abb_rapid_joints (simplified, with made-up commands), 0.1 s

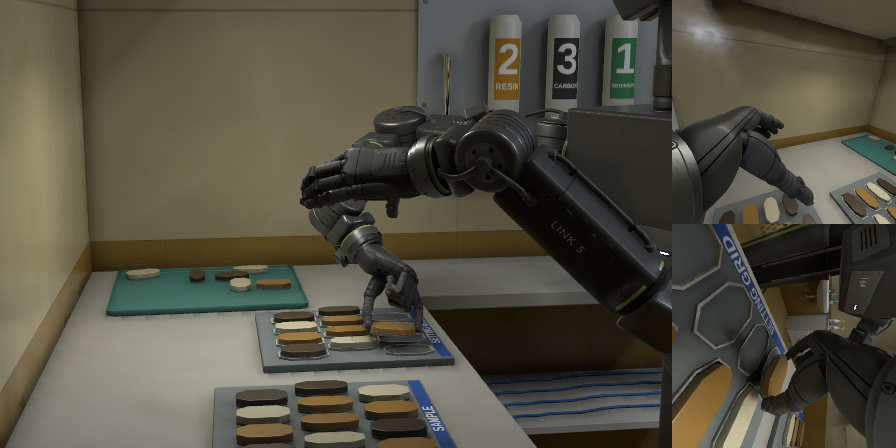R joints 99 76 -116 117 136 -58 -139, 383 -203 847, 38 48 -79, -81 58 -3, 40, tips 13 5 105, 12 77 106, 5 37 53, -8 35 47, -18 35 43. L joints 60 25 -31 96 78 -62 33, 574 9 1078, -9 -78 -62, -87 36 -33, 81, tips 13 10 103, 18 -89 104, 3 -89 105, -11 -90 102, -24 -88 86. Torso joints 621. Base. Camera 1124 960 1256, -48 -86 -19, -87 49 0
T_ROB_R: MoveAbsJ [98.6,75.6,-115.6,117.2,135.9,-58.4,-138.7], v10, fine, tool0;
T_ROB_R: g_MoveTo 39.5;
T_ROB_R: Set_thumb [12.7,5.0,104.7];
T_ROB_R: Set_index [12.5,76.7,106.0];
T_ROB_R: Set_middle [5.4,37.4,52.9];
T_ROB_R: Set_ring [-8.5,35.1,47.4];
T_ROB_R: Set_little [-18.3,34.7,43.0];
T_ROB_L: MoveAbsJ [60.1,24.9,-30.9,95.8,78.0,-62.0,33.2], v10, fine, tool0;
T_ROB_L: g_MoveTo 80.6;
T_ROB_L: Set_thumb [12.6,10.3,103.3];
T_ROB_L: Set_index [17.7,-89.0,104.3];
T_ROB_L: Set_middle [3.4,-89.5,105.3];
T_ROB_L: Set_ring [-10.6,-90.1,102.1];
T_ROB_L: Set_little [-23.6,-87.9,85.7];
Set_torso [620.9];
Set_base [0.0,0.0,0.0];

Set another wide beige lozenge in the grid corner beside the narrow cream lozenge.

T_ROB_R: MoveAbsJ [95.2,67.5,-114.6,113.6,138.6,-63.8,-146.2], v400, fine, tool0;
T_ROB_R: g_MoveTo 23.9;
T_ROB_R: Set_thumb [13.1,14.1,104.4];
T_ROB_R: Set_index [12.8,67.3,106.7];
T_ROB_R: Set_middle [5.4,36.9,53.5];
T_ROB_R: Set_ring [-8.6,35.3,47.2];
T_ROB_R: Set_little [-17.9,34.7,42.9];
T_ROB_L: MoveAbsJ [60.1,24.9,-30.9,95.9,78.1,-62.0,33.2], v10, fine, tool0;
Set_base [0.0,0.3,0.0];
